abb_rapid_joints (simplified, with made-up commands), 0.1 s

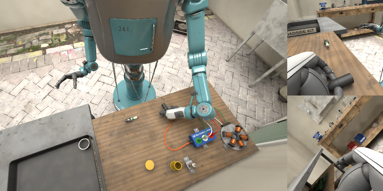R joints -35 4 5 76 54 61 71, 190 -433 744, 99 -17 1, -17 -98 -7, 96, tips 15 -12 123, 21 106 124, 4 106 125. L joints 29 17 -14 70 70 -96 -48, 397 160 780, -54 -21 -82, -36 93 0, 6, tips 18 -31 107, 18 -59 110, 6 -44 67. Torso joints 322. Base. Camera 661 -16 1460, -47 8 -88, 8 100 5
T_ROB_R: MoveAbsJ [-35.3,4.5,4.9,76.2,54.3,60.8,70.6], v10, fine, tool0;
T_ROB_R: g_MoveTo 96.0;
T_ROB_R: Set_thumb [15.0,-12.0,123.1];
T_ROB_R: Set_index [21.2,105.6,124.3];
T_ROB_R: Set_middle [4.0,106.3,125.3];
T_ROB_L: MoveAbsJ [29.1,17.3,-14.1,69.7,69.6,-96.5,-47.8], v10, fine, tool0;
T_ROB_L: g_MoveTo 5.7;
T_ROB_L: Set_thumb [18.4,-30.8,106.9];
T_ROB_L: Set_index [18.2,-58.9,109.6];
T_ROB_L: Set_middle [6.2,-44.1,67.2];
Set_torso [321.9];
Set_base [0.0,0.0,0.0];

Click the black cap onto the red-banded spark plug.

T_ROB_L: MoveAbsJ [28.9,17.6,-13.9,72.1,69.8,-97.4,-45.9], v100, fine, tool0;
T_ROB_L: g_MoveTo 0.0;
T_ROB_L: Set_thumb [20.2,-52.4,92.9];
T_ROB_L: Set_index [24.2,-31.8,89.7];
T_ROB_L: Set_middle [6.2,-44.0,65.1];
Set_base [0.0,-0.1,0.0];
